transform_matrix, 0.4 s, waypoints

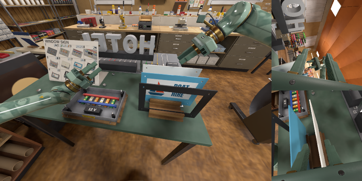R 603 -221 253, 10 64 -76, 99 -16 0, 36. L 589 197 217, 59 -72 37, -48 6 88, 41. Base. Head 0 44. Camera 181 0 449, 72 0 -70, 0 -100 0
right matrix: 0.125 0.987 0.104 0.603 0.752 -0.162 0.639 -0.221 0.648 -0.002 -0.762 0.253; gripper: 0.036
left matrix: 0.655 -0.477 0.586 0.589 0.689 0.059 -0.722 0.197 0.310 0.877 0.367 0.217; gripper: 0.041
base: 0.000 0.000 0.000
head: 0.001 0.768

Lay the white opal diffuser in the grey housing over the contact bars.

right matrix: 0.125 0.987 0.104 0.603 0.752 -0.163 0.638 -0.221 0.647 -0.002 -0.763 0.252
left matrix: 0.786 -0.421 0.453 0.434 0.570 0.207 -0.795 0.252 0.241 0.883 0.402 0.213
